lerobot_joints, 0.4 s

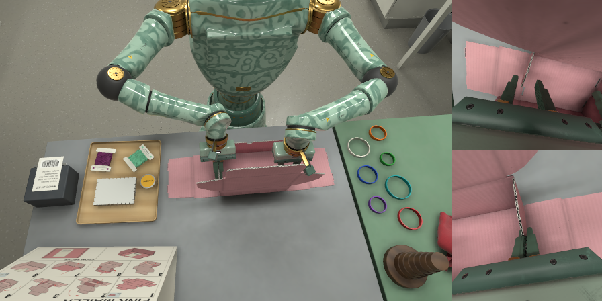R joints 109 32 -114 116 78 -80 115, 531 -122 26, 50 1 -87, 5 -100 2, 3. L joints 101 24 -88 91 121 -111 104, 543 97 85, 9 3 -100, 2 -100 -3, 36. Torso joints 259. Base. Camera 883 -135 911, -44 4 -89, 7 100 2
{"right_j1.pos": 108.6, "right_j2.pos": 32.3, "right_j3.pos": -114.3, "right_j4.pos": 116.1, "right_j5.pos": 77.7, "right_j6.pos": -80.4, "right_j7.pos": 115.0, "right_grip.pos": 3, "left_j1.pos": 100.6, "left_j2.pos": 24.5, "left_j3.pos": -88.3, "left_j4.pos": 91.3, "left_j5.pos": 120.6, "left_j6.pos": -111.2, "left_j7.pos": 103.7, "left_grip.pos": 32, "t1.pos": 258.5, "forward.pos": 0.0, "left.pos": 0.0, "turn_left.pos": 0.0}

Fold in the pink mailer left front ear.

{"right_j1.pos": 108.2, "right_j2.pos": 31.9, "right_j3.pos": -115.0, "right_j4.pos": 116.3, "right_j5.pos": 76.3, "right_j6.pos": -81.0, "right_j7.pos": 115.8, "right_grip.pos": 0, "left_j1.pos": 92.3, "left_j2.pos": 23.7, "left_j3.pos": -87.6, "left_j4.pos": 88.9, "left_j5.pos": 110.2, "left_j6.pos": -106.4, "left_j7.pos": 99.9, "left_grip.pos": 32, "t1.pos": 257.4, "forward.pos": 0.0, "left.pos": 0.0, "turn_left.pos": 0.0}
